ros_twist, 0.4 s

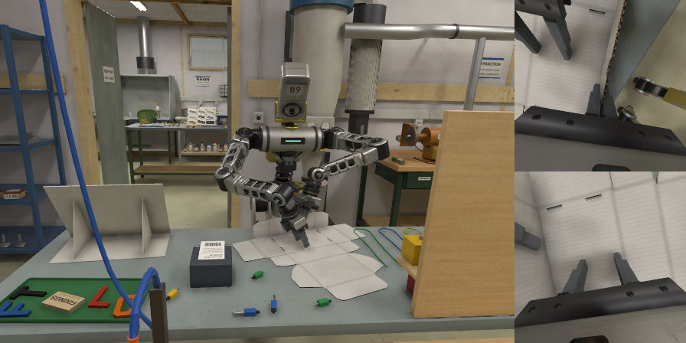R 505 -60 18, -10 42 -90, 97 26 1, 49. L 392 -31 35, 16 -31 -94, -97 -24 -9, 3. Base. Camera 1518 -404 550, -96 16 -25, 16 99 2

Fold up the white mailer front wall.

right_twist: {linear: {x: -0.015, y: 0.000, z: 0.108}, angular: {x: -0.04, y: 0.00, z: -0.16}}
right_gripper: {position: 0.050}
left_twist: {linear: {x: -0.002, y: 0.004, z: 0.000}, angular: {x: 0.00, y: 0.00, z: 0.00}}
left_gripper: {position: 0.000}
cmd_vel: {linear: {x: 0.000, y: 0.000}, angular: {z: 0.000}}
